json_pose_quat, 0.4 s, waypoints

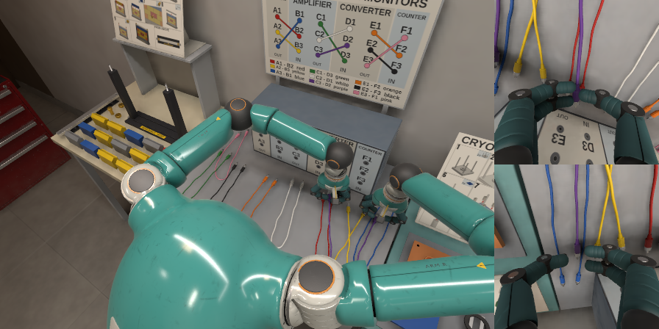R 478 -270 46, 11 9 -99, -2 100 9, 21, tips 0 -20 129, 12 19 130, -12 19 130. L 453 -118 62, 11 5 -99, -43 91 0, 4, tips 0 11 130, 12 -9 130, -12 -11 131. Base. Camera -114 -277 868, 51 44 -74, 56 -82 -10
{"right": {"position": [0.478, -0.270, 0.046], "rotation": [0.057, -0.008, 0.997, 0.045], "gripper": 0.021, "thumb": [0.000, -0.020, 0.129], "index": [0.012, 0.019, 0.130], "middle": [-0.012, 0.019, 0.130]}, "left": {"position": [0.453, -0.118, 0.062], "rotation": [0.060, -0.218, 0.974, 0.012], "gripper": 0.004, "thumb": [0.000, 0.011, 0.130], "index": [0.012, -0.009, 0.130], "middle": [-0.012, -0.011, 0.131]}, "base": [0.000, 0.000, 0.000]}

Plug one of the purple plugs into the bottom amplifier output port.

{"right": {"position": [0.489, -0.262, 0.011], "rotation": [0.060, 0.004, 0.997, 0.049], "gripper": 0.029, "thumb": [0.000, -0.024, 0.129], "index": [0.012, 0.023, 0.130], "middle": [-0.012, 0.023, 0.130]}, "left": {"gripper": 0.000, "thumb": [0.000, -0.003, 0.119], "index": [0.012, 0.001, 0.125], "middle": [-0.012, 0.000, 0.124]}}
